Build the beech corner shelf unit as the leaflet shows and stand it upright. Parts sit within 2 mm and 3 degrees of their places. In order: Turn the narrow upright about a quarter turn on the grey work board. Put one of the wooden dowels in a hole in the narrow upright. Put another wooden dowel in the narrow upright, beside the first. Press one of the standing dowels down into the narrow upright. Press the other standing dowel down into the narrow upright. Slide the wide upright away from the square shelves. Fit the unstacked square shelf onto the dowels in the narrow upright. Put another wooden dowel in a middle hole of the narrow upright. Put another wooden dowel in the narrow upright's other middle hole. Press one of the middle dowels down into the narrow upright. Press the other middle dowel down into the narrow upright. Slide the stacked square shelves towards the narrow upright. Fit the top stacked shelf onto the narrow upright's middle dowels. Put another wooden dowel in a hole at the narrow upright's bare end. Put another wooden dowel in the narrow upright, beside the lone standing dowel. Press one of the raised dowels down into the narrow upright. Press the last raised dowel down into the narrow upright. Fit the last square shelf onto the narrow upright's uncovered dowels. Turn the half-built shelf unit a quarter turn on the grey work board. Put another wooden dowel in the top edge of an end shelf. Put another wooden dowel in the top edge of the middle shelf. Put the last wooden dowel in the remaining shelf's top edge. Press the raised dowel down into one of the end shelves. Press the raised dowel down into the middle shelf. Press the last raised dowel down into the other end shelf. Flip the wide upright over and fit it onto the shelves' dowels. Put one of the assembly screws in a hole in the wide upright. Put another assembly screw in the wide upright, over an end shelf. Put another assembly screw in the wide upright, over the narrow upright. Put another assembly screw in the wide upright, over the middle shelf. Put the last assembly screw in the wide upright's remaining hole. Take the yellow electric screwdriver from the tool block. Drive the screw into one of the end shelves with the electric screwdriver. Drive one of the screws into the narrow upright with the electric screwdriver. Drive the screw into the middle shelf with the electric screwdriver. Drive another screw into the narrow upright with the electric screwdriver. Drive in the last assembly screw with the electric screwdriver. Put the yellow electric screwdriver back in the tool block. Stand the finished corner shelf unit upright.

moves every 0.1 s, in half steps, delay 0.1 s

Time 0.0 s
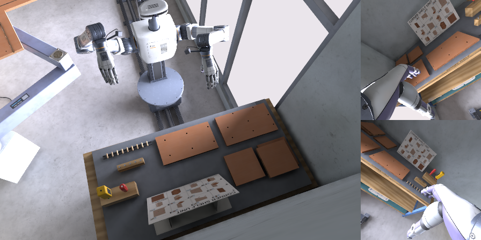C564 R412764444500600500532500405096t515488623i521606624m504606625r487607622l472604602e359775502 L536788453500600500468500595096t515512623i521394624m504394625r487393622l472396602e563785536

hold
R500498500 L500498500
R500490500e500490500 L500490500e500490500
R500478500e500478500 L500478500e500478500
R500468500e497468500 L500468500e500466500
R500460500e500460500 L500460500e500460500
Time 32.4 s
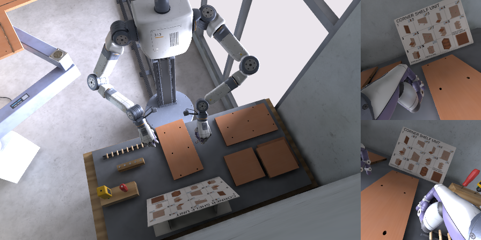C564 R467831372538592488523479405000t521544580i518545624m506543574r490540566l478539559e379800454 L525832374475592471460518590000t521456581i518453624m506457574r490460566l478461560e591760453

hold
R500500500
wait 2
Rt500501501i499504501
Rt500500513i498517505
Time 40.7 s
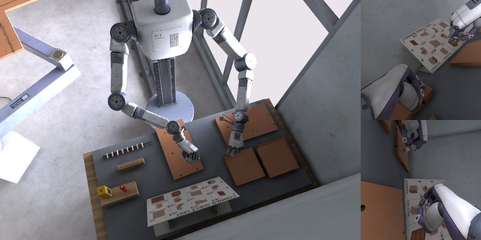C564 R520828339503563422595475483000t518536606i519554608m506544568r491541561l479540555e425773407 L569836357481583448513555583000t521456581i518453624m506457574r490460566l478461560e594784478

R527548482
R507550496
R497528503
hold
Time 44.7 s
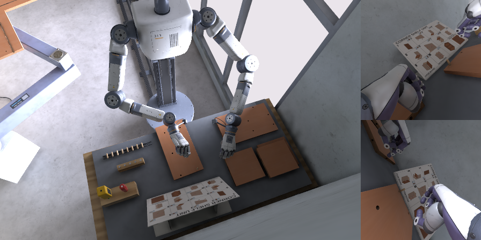C564 R499827351498567426550437441008t517531607i518563608m506544574r490540566l478539559e408797428 L555836352481583448513555583000t521456581i518453624m506457574r490460566l478461560e593774465

R410502534503570431500e499554571 L445500478
R413502534500570434500e513548568 L456500484
R416502534498574435500e527544563 L479500493
R420502533495576438500e539538557
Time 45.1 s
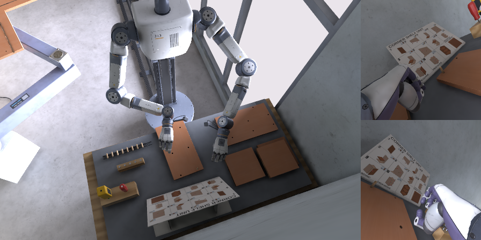C564 R480827358497571429484430431008t517531607i518563608m506544574r490540566l478539559e409807441 L546836348481583448513555583000t521456581i518453624m506457574r490460566l478461560e589772459

R422502534494580439500e546534553
R422504534495578441500e547526546
R420504533495578441500e545522540
R419502531495578441500
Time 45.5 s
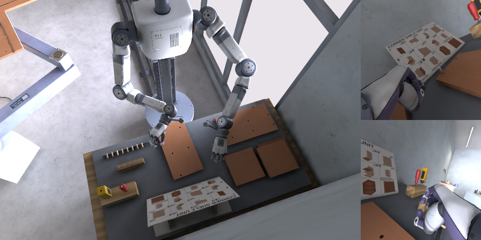C564 R464827365490572431424450458008t517531607i518563608m506544574r490540566l478539559e417813451 L546836348481583448513555583000t521456581i518453624m506457574r490460566l478461560e589772459

R419502531495578441500
R425516531495574443500
R430540529497568448500
R450560520499550462500e522508529
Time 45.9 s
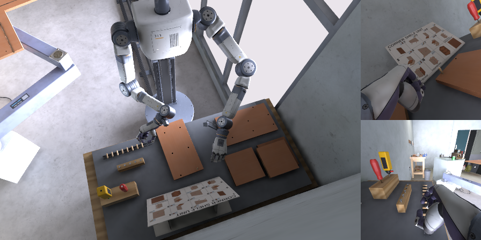C564 R447829371486575435401488508008t517531607i518563608m506544574r490540566l478539559e425816459 L546836348481583448513555583000t521456581i518453624m506457574r490460566l478461560e589772459

R476570510500524483500e510504519
R494554503e503502511
R500528500
hold
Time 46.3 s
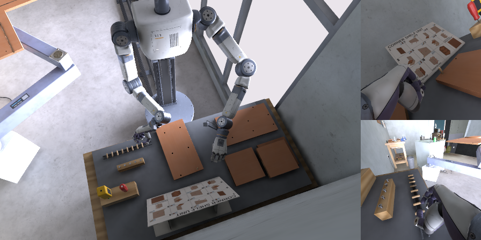C564 R442841373485577438403500524008t517531607i518563608m506544574r490540566l478539559e426816462 L546836348481583448513555583000t521456581i518453624m506457574r490460566l478461560e589772459

hold
R500500500
R500510500
R501522501
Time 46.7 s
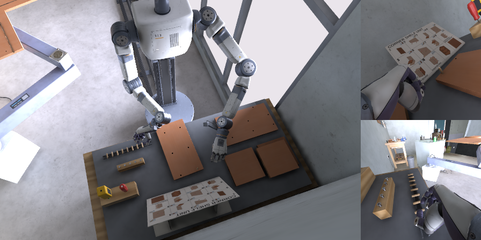C564 R442842373485577438403500524008t517531607i518563608m506544574r490540566l478539559e426816462 L546836348481583448513555583000t521456581i518453624m506457574r490460566l478461560e589772459

R501522501
R500516500
hold
R500502500
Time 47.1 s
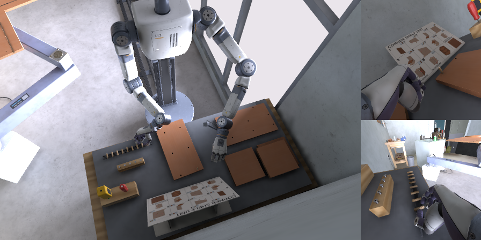C564 R443845373485577438403500524008t517531607i518563608m506544574r490540566l478539559e427817462 L546836348481583448513555583000t521456581i518453624m506457574r490460566l478461560e589772459

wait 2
Rt500505500i500495500
hold
Ri500495500
Rt500502500i501495500
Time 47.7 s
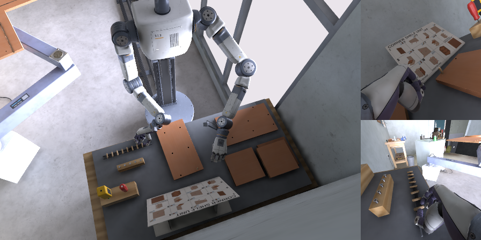C564 R443845373485577438403500524002t517535607i518559608m506544574r490540566l478539559e427817463 L546836348481583448513555583000t521456581i518453624m506457574r490460566l478461560e589772459

Ri501495500
Rt500496500i501495500
Rt500498499i500499499
Rt500501498i500498498m500500499r500500499l501500499
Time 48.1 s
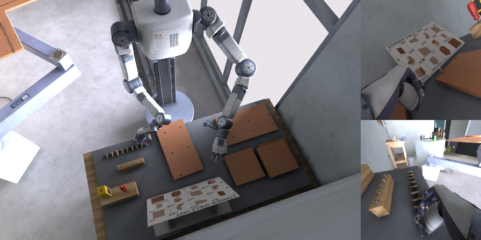C564 R443845373485577438403500524000t517534607i519554608m506544574r490540566l478539559e427817462 L546836348481583448513555583000t521456581i518453624m506457574r490460566l478461560e589772459

R500496500m500500497r500500497l501501498
R500488500l501500497
R500478500i500498500m500500497r500500497
R500470500t500502500m500500497r500500497l500500498
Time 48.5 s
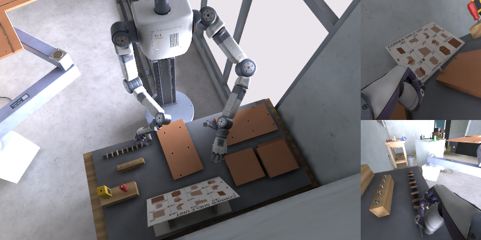C564 R443844373485577438403500524000t517535605i519554607m507544571r490540563l479539557e427817462 L546836348481583448513555583000t521456581i518453624m506457574r490460566l478461560e589772459

R500456500r500501498
R500440500i500497499l500501499e496496484
R510434493500486511500e486494477
R527442482502462531500e469492471
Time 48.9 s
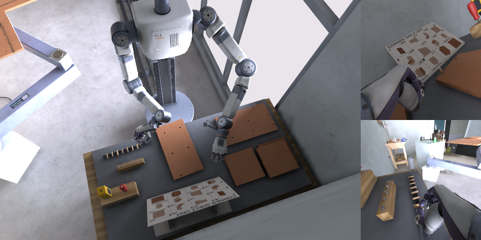C564 R443833373485577438403499523000t517535606i519553608m507544569r490541561l479540555e425816459 L546836348481583448513555583000t521456581i518453624m506457574r490460566l478461560e589772459

R541458474504442547500e457490470
R550482468505430557500e445488472
R550496465505426559500e440486472
R551502464506424561500e434482469
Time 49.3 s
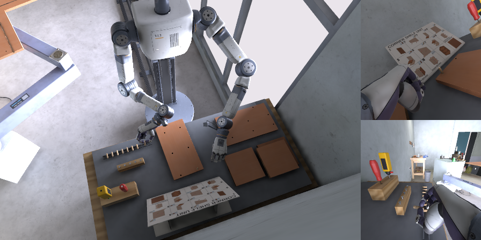C564 R452826367486573433408466481000t517535606i519553608m507544569r490541561l479540555e415813453 L546836348481583448513555583000t521456581i518453624m506457574r490460566l478461560e589772459

R553502465505424559500e433476468
R551502467506424558500e433468465
R553502465506422561500e431460458
R553500465505422559500e434454452
